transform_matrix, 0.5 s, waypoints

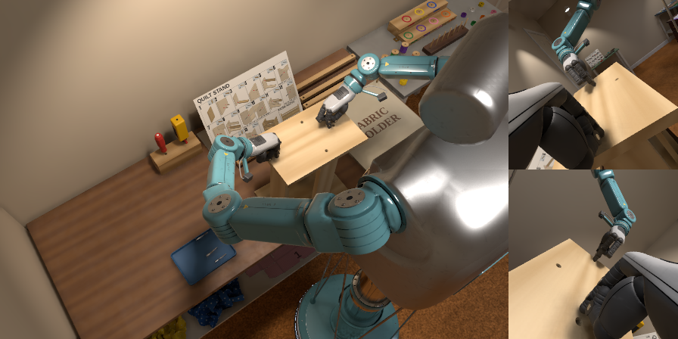R 426 -82 1208, -7 34 -94, 8 94 34, 0, tips 21 44 80, 19 36 119, 6 44 75. L 431 113 1207, -7 -33 -94, -8 94 -33, 0, tips 21 -44 80, 17 -50 125, 6 -43 75. Base. Camera -163 575 2397, 43 -28 -86, -57 -82 -2
right matrix: -0.994 0.083 -0.069 0.426 0.055 0.939 0.341 -0.082 0.093 0.335 -0.938 1.208; gripper: 0.000; thumb: 0.021 0.044 0.080; index: 0.019 0.036 0.119; middle: 0.006 0.044 0.075
left matrix: -0.994 -0.082 -0.065 0.431 -0.056 0.941 -0.334 0.113 0.089 -0.329 -0.940 1.207; gripper: 0.000; thumb: 0.021 -0.044 0.080; index: 0.017 -0.050 0.125; middle: 0.006 -0.043 0.075
base: 0.000 0.000 0.000

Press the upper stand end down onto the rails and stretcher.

right matrix: -0.993 0.085 -0.076 0.422 0.057 0.946 0.320 -0.128 0.099 0.313 -0.945 1.218; thumb: 0.021 0.044 0.081; index: 0.018 0.045 0.124
left matrix: -0.994 -0.083 -0.068 0.429 -0.058 0.946 -0.318 0.055 0.091 -0.312 -0.946 1.219; index: 0.018 -0.048 0.125
